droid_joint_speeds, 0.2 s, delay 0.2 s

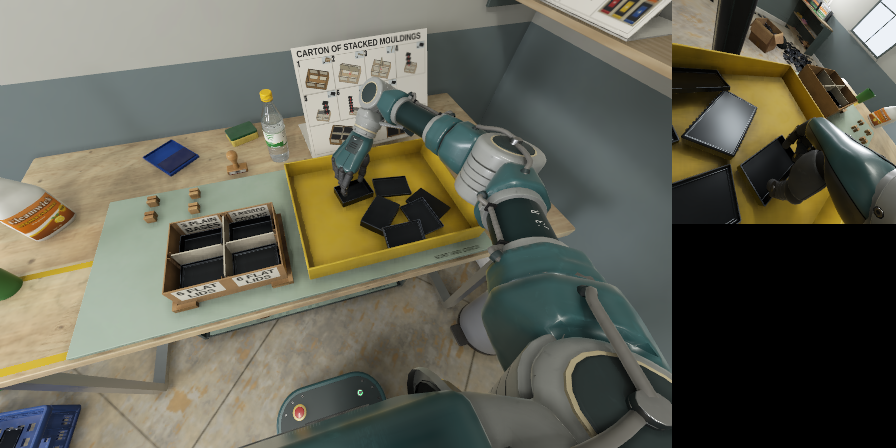R joints 73 34 -77 52 112 -96 -108, 582 -193 53, 0 -1 -100, -58 81 -1, 34, tips 15 13 124, 15 80 125, 6 44 74, -10 40 66, -22 39 60. Torso joints 648. Base. Camera 124 -22 578, 54 -15 -83, -26 -97 0

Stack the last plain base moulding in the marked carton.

[-0.03, 0.01, 0.01, 0.00, -0.01, 0.02, -0.02, 0.64, 0.000, 0.000, 0.000, 0.000, 0.000, 0.000, 0.000, 0.000, 0.000, 0.000, 0.000, 0.000, 0.000, 0.000, 0.000, 0.000, 0.000, 0.000, 0.00]
